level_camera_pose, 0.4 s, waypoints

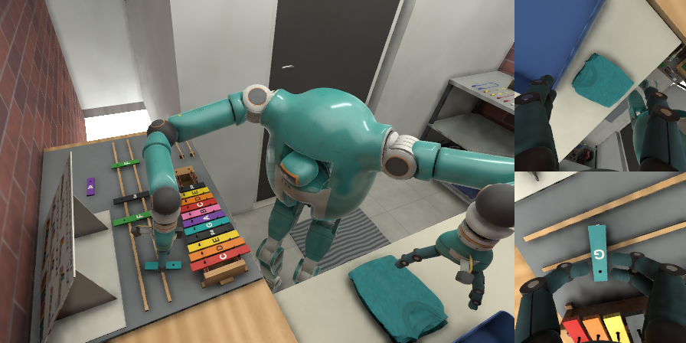R -213 777 497, -14 99 -6, -16 4 99, 26, tips 0 -22 129, 12 21 131, -12 21 131. L 427 566 339, 0 100 0, -85 0 53, 126, tips 0 75 145, 12 -74 147, -12 -74 147. Base. Camera 1646, 5 65 76, 100 -8 0
R447694374486599494484504599026t500500500i500500500m500500500 L607641335500600500415500553126t500500500i500500500m500500500 B500500500

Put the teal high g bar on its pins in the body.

R447700374485599493482504598027 L607642335500600500415500553126
